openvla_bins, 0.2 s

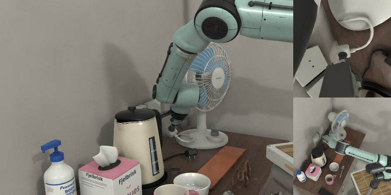R 94 121 1157, -18 65 74, 62 66 -42, 0. Camera 454, -5 -98 -22

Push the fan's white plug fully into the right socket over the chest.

132 129 131 138 124 141 0
